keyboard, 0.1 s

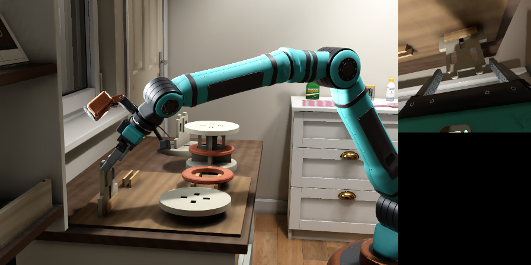R -226 373 1391, -61 79 10, -15 1 -99, 110. Camera 515, 0 21 98, 100 -1 0

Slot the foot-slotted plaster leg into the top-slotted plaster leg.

> a6 f7 w1
